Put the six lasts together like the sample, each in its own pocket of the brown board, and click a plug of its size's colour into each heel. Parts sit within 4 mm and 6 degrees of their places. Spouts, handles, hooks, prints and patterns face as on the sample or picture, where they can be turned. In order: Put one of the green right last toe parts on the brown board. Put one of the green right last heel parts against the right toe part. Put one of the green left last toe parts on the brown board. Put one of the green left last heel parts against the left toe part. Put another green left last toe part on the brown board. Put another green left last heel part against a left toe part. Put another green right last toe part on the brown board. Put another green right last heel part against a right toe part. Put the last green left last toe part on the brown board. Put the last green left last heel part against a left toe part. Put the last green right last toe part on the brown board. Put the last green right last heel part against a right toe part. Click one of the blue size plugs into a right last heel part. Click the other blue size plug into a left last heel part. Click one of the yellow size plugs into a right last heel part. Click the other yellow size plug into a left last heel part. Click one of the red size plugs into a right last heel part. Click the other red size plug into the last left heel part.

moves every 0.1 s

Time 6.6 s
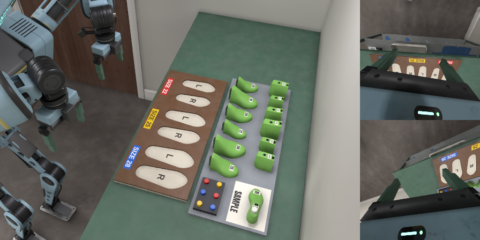C548 R421695414501600499545501589110e357658374 L436717510500600500546500589110e408664582

hold
hold
L502500500499500499500
L505500499499500497500
L509500498498500495500
L512499497497499494500e496498503
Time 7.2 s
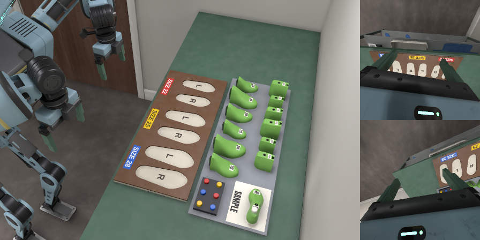C548 R421695414501600499545500589110e357658374 L438717510504600498546500589110e408665582

L515498498496499492500e495499504
L518497497495500490500e495501505
L521496496494500489500e495502506
L525494496493500487500e493501506
L528492496492501484500e492501507
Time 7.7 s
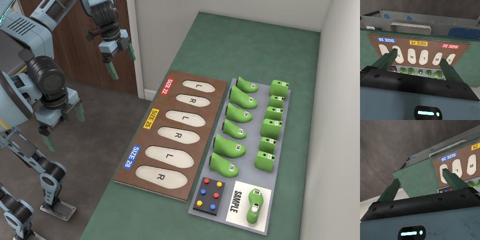C548 R421695414500600499545500589110e357658374 L451714508526596487545500589110e405665585

L529489495492501483500e493503508
L530485495492502482500e492503508
L530482495492503480500e491504509
L530477495491504478500e491505510
L529473495491506477500e490505510
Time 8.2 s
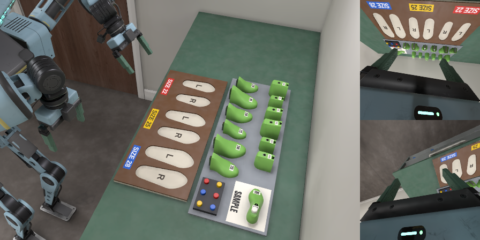C548 R421694414501600499545500589110e357658374 L467704505557576469550497586110e401666589

L526470494492508476500e490506509
L522467493492509476500e491508509
L518464492493510475500e491508510
L513462492494511474500e491509511
L506462490494513473500e491510510
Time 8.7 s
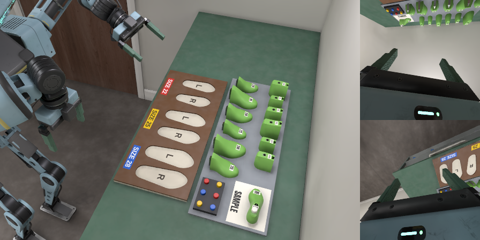C548 R421695414501600499545500589110e357658374 L477685500576538448561482577110e395670594

L501464492496514473500e492513510
L500468497497512475500e494516510
L499472499498511476500e497520510
L495477498499512476500e499523509
L491481496501512477500e499521508
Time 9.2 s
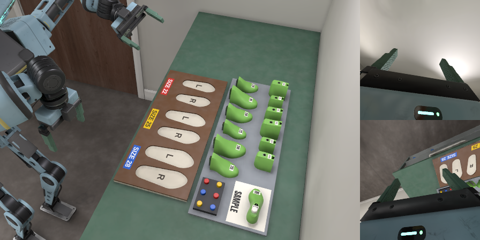C548 R421695414501600499545500589110e357658374 L476669499570500429563455563110e393679599

L486486494503513477500e501521505
L482491491505514477500e502522505
L479498488506515477500
L477504486508515478500e506519501
L475511484510516479500e506516500
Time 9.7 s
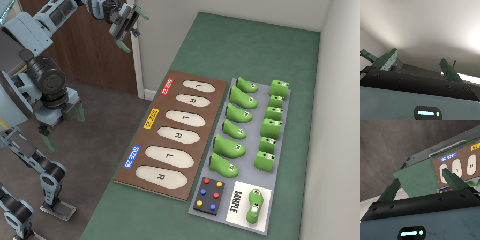C548 R421695414501600499545500589110e357658374 L465667493545484412551423539110e394690602

L473517483512516480500e508516498
L473523483513517481500e510519498
L473529484515517481500e510515497
L475534485517516482500e511512495
L475536486518516482500e512512494
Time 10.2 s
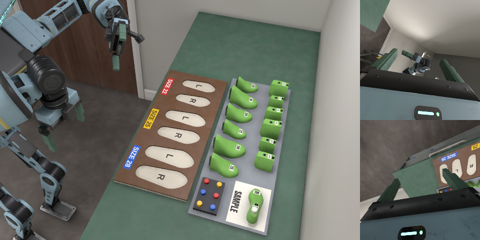C548 R421695414500600499545501589110e357658374 L450682484511501401525403502110e399698600

L475537487519516483500e513513493
L476537490519516483500e515511492
Re500499501 L480538493520515483500e514507491
L486539497522513484500e515504490
L490542500525512482500e517502489
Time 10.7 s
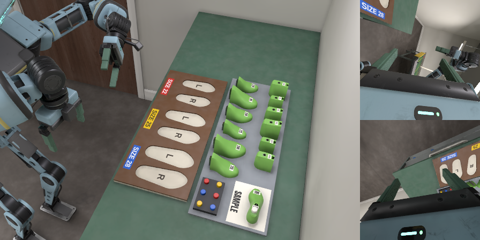C548 R421695414500600499545501589110e357658374 L440703480491538408490408463110e406703595

L497537503523510483500e515500490
L503533507522507485500e513499491
L508530510522505485500e513498489
L511526511522504486500e514496489
L513521512521503486500e512495490
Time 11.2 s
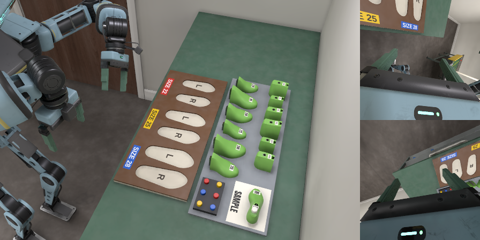C548 R421695414500600499545501589110e357658374 L443720484498573432462437433110e414702589

L516516514519501486500e510495491
L517513514518500487500e509495492
L518509515517499488500e509494492
L518505514515498488500e508494491
L517503514514498489500e507495493
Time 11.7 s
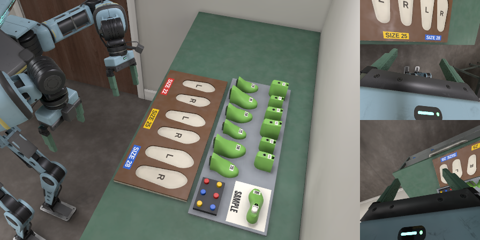C548 R421695414500600499545501589110e357658374 L452725492518589458451471417110e418699585

L515500512512498490500e507494494
L515498511511497491500e505494493
L513497510509497492500e503494495
L511497509508498493500e502494496
L508497508506498494500
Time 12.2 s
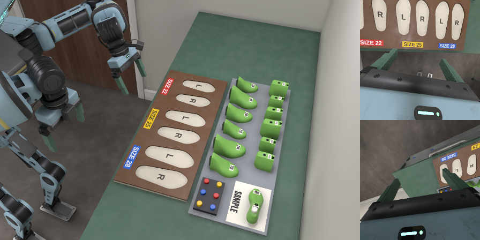C548 R421695414500600499546501589110e357658374 L460725498534591476452494412110e421696582

L507497506505498496500
L505497504503499497500
L503498502502499498500
hold
hold
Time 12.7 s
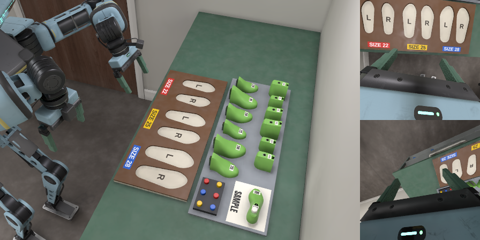C548 R421695414501600499545500589110e357658374 L461723499538591481454500411110e421695581

hold
B502501500
B509505500
B520511499
B532516498
B541521498
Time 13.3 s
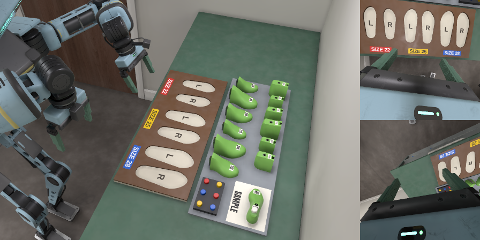C548 R429694414501600499546500589110e366658374 L470723499538590480454500411110e431695581

B548525498
B553528498
B556530498
L501501500 B556530498
B554528498
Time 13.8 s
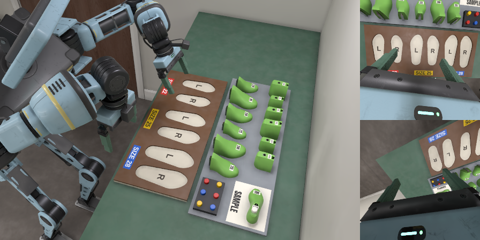C548 R462695413501600499546500589110e398658374 L503724498537591480453500412110e464695580

B549525498
B542522498
B534518498
B524513499
B513507500
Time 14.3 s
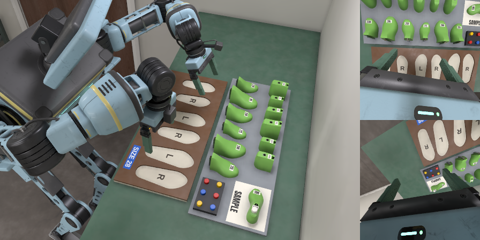C548 R487695412500600499547501588110e421658373 L528724497537591480453500412110e489695579

hold
hold
hold
hold
hold
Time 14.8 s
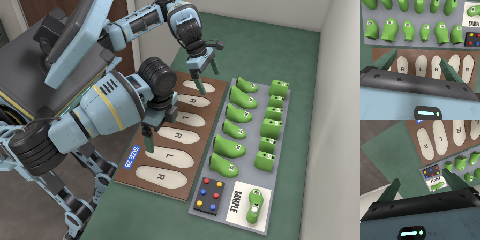C548 R487695412501600499547500588110e422658373 L528723497537591480453500412110e490695579

hold
hold
R494501494 L500499498500500500460
R487502487 L501501494500499500460
R477503477 L503507486500498499469
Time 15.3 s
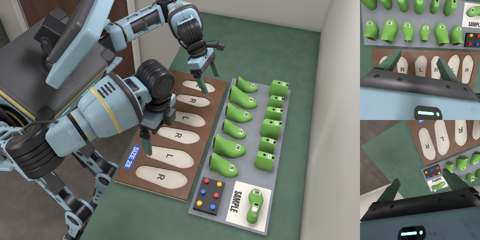C548 R484695409501600499547501588110e420658370 L529724496537591480453500412086e491695578

R469503469 L505515478499497498500
R464504464e465504465 L506521469499496498500
R463505463e461504467 L507526464499495498500
R463505463 L508527462499495497500
R463505463 L508527462499495497500
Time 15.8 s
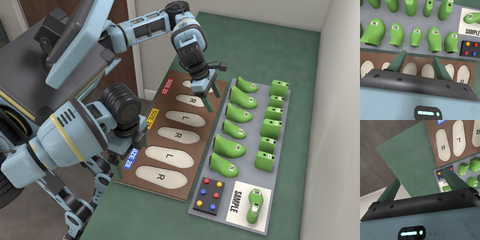C548 R465698391501600499547500588110e401661352 L532735479542589482460500408069e500698564

R462504463 L508527462499495497500
R463504464e459513478 L507526463499496497500
R463504463e458513481 L506523467499496498500e511507467
R463504463e458516483 L505519474499496498500
R463505463e459518486 L503514484
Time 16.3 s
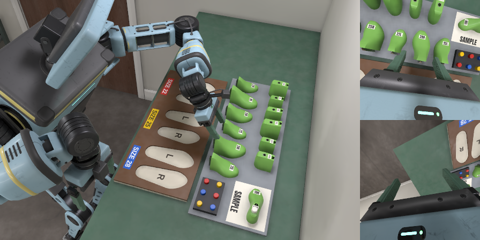C548 R447700372501600499547500588110e377669340 L536748462547587484468500405069e507702546

R463505464e459520488 L501510492
R464504465e461520491 L501504497
R466504467e466520494
R474504475e474515497
R484502484e483508499
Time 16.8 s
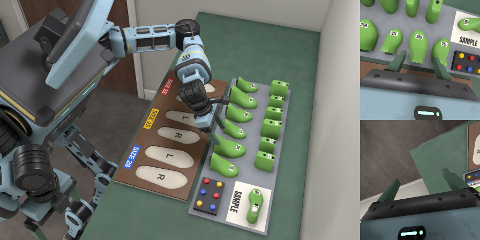C548 R426702353501600499547500588110e358680336 L536751458547587485469500405069e507704543

R493501492
hold
R500500500
hold
L500501500
L501509501499499500500
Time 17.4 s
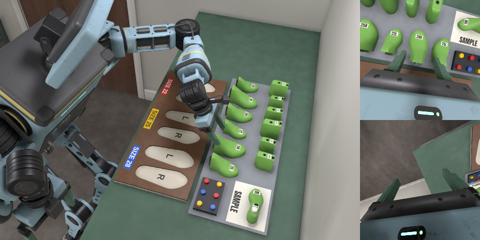C548 R424703351501600499547501588110e356681336 L537751458547587485469500405069e507704543

L503519502
L502529502499500500500
L501535500
L500529500
L500519500
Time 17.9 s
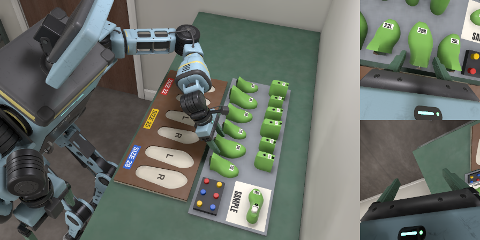C548 R424703351500600499547501588110e356681336 L537766459547587484470499405069e507711544

L500509500
hold
hold
L499500500500500500471
hold
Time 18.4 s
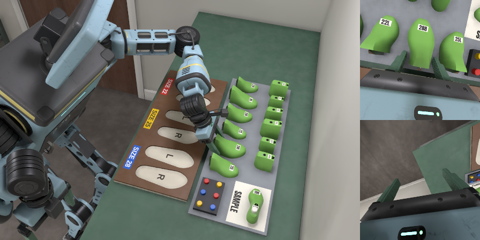C548 R424703351501600499547501588110e356681336 L537768459548586484470499405058e507712544

L500500500
hold
hold
hold
L501491500
L500481500e501489501
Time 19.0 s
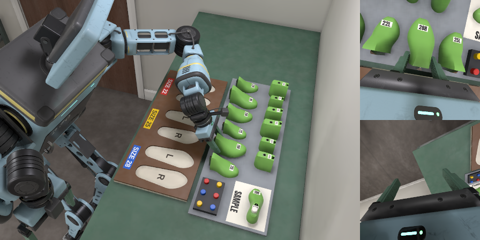C548 R424703351500600499547501588110e356681336 L537766459547587484470499405053e507712544

L496466497e502482499
L490457494e502481496
L478461486e503482487
L466473479e504487477
L458487475e505493472
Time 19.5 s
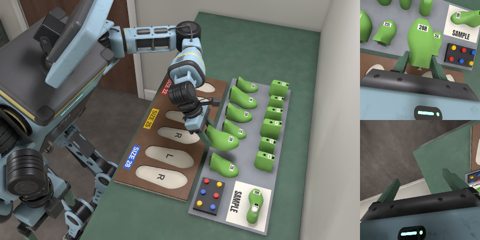C548 R424703351500600499547501588110e356680336 L526748452547587484470499405053e508703539

L455496474e504498468
L455500473e502500462
L455500472e500500459
L454503473e498502457
L454501473e496502457
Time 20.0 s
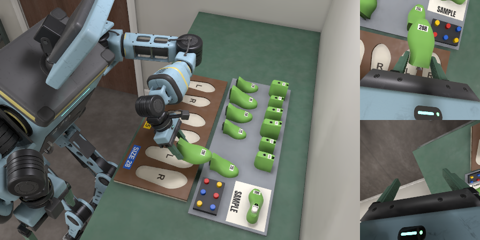C548 R424703351500600499547501588110e356681336 L500749438547587484470499405053e509703518

L457502474e493502457
L461505477e491496460
L470510482e491492468
L479514488499501499500e492497477
L487520493e495507486
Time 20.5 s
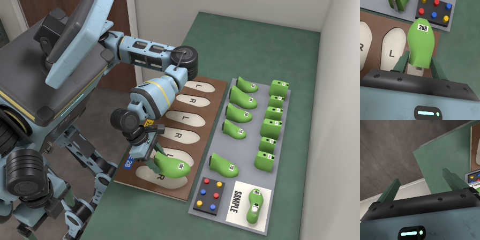C548 R424703351500600499547501588110e356681336 L483754428548586483469499405053e504701498

L491523496
L496519498
L499514499
R500500500 L500509500
L500506500
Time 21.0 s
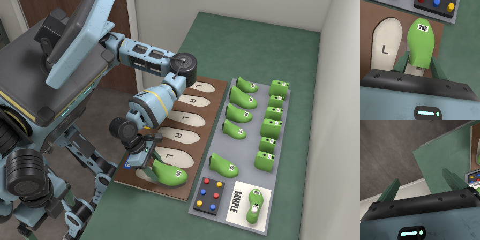C548 R424703351501600499547501588110e356681336 L482763427547587483469499405053e503707496

L500502500
hold
hold
hold
L499504500500499500500
L498509501
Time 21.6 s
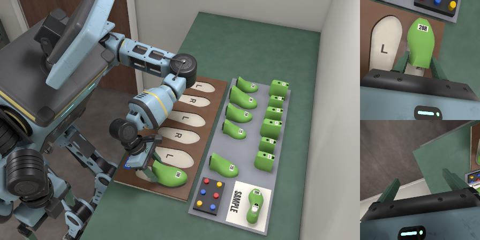C548 R424703351500600499547501588110e356681336 L481765427547587484470499405053e503708496

L498510501
L499508500501500500500
L500505500
L500501500500500500500
L500500500
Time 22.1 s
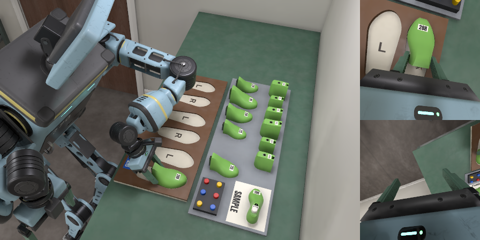C548 R424703351500600499547501588110e356681336 L481768427547587484470499405053e502710495

hold
L500500500500500500513
hold
hold
hold
L500499500
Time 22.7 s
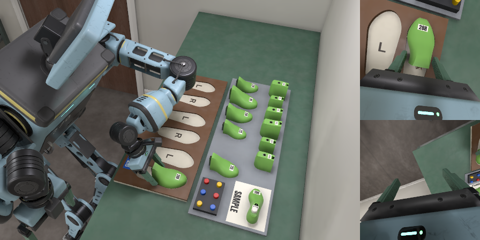C548 R424703351500600499547501588110e356681336 L481768427547587484470499405066e502710495

L500492500
L501482500
L503467502e503479505
L506456505500500500497e504472509
L516458514
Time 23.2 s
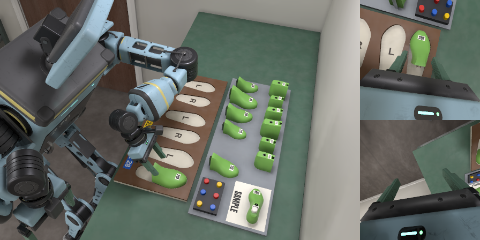C548 R424703350501600499547501588110e356681336 L483752429547587484470499405063e504702497

L527467523
L535479530
L539492533
L541499535501500501500
L541501535e502500551
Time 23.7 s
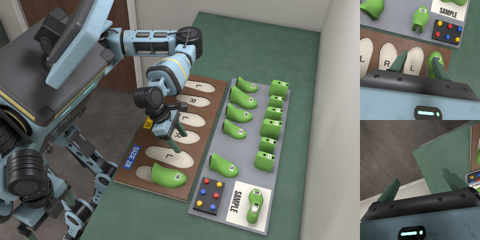C548 R424703351501600499547501588110e356681336 L504745446546587484470499405063e509698522

L541502535e499501551
L541501535e496503549
L541501535e493502545
L541501535
L541501535
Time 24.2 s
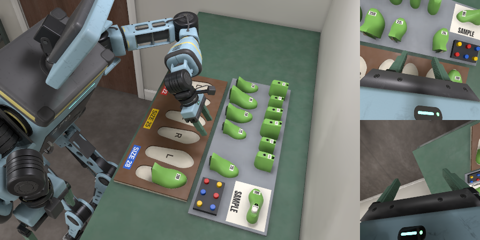C548 R424702351501600499547501588110e356681336 L526745465547587484469499405063e506699548

L540502534
L541501534
L541501535501499500500e489500526
L541502536e489498523
L540501535500500500500
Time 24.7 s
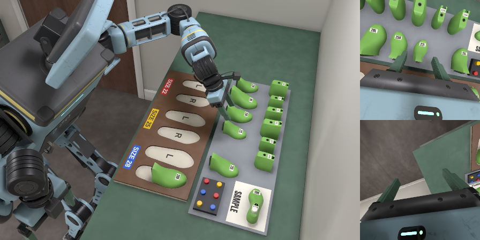C548 R424702351501600499547501588110e356681336 L549746484547587485470499405063e500700564

L540502535
L541502535500500500500
L541501534
L541501534
L540501535500500500500
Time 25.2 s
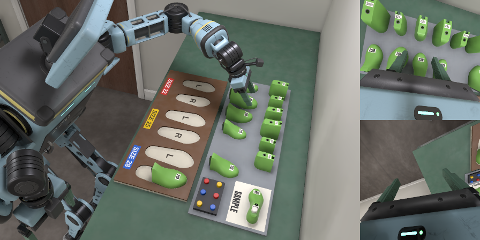C548 R424703351501600499547501588110e356680336 L572747503547587484470499405063e497702570

L541501536
L541501534e505498493
L540501534
L541500535501500500500
L540500533
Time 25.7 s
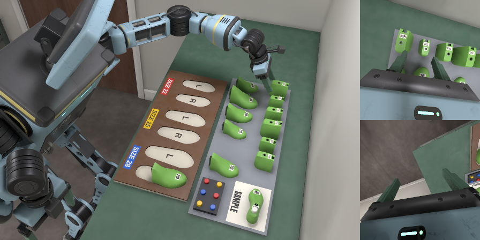C548 R424702351501600499547501588110e356681336 L595747522546587485470499405063e500702565

L535502529
L529502524
L518506515
L508508506
L503507502
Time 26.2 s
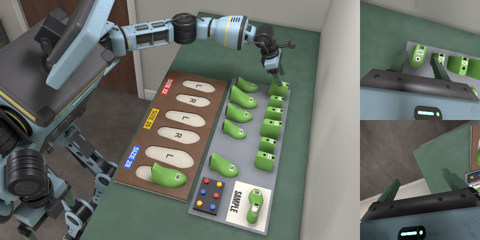C548 R424703351500600499547501588110e356681336 L606750531547587485470499405063e504704554

L501505501
hold
L500501500
hold
hold
L501509500499500499500
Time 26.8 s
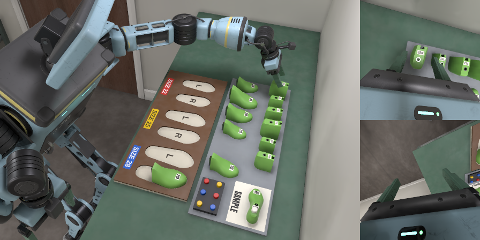C548 R424703351501600499547501588110e356681336 L606751531547587485470500405063e505704554

L502519500498501498500
L501530500
L500534500
L500528500
L500518500
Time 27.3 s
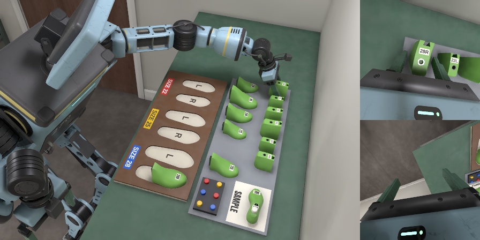C548 R424703351500600499547501588110e356681336 L606766531548586483469499405063e504711553

L500509500
hold
hold
L500500500500500500479
hold
hold
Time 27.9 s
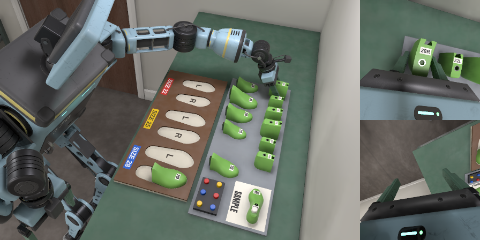C548 R424703351501600499547501588110e356681336 L607767531548586483469499405053e504712553

hold
hold
hold
L500491500
L499481499
L494467496
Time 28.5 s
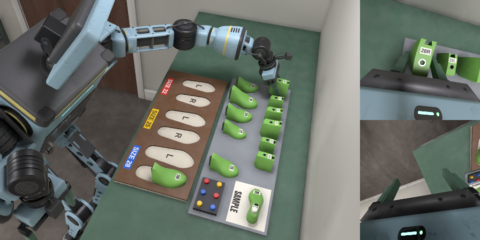C548 R424703351500600499547501588110e356681336 L606762531548586483469499405053e504710554

L487459491
L477467483
L468482476
L462492472e486491526
L459495470
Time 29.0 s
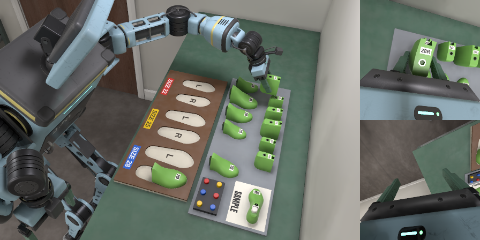C548 R424702351500600499547501588110e356681336 L590749520548586483469499405053e498703567

L457498468
L456499467
L456498467
L456498467
L456498466
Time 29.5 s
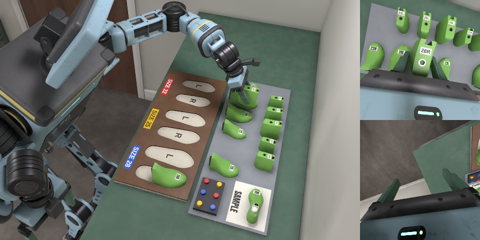C548 R424703351500600499547501588110e356681336 L566749502548586483469499405053e495703574

L457498467e504496494
L457498467500500500500
L456498467
L456497467
L457498467
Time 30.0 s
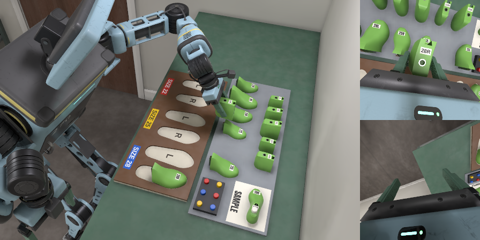C548 R424702351501600499547501588110e356681336 L541748484548586484469499405053e498702569

L457498467e512496477
L456498468e513494473
L456497468e514496469
L456498468e514498462
L457496466e514497459
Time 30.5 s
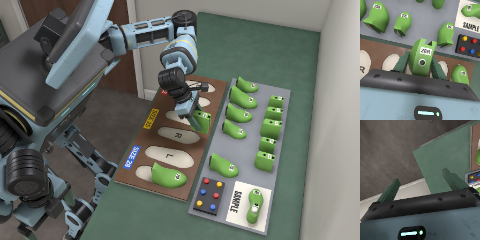C548 R424702351501600499547501588110e356681336 L517746467547587484469499405053e505700553

L457498467e512496455
L456498468e509496449
L457496468e506497447
L457498467e503498445
L457498467e498493442
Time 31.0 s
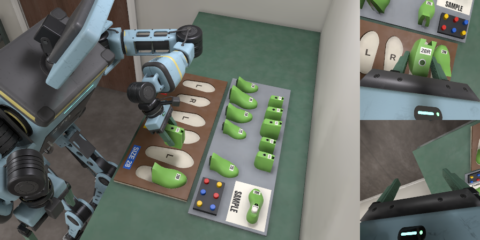C548 R424703351500600499547501588110e356681336 L495746451547587484469499405053e509698525

L456498467e493482442
L456498468e487472443
L460498471e485477449
L466500475e484490458
L478502483e489497472
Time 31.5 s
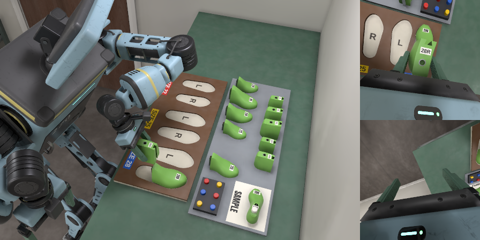C548 R424703350500600499547501588110e356681336 L472745433547587485469500405053e502689496

L489506492
L496507497
L498506499
L499503499
hold
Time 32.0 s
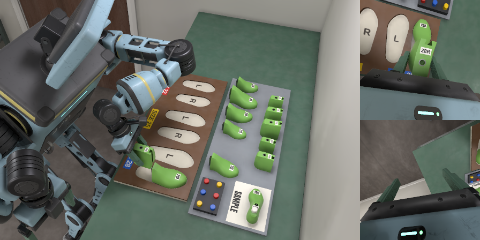C548 R424703351500600499547501588110e356681336 L470748432547587484469499405053e500690492

L500500500500499500500
hold
hold
L500502500
L499507500500500501500
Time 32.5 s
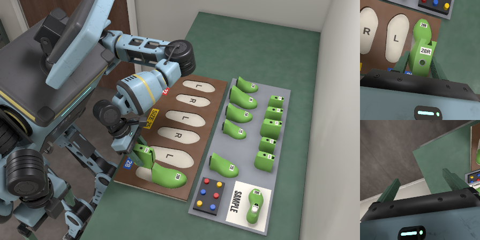C548 R424703351500600499547501588110e356681336 L470749432546587485470499405053e500690492

L499512500
L500513500
L500515500
L500518500
L501520500
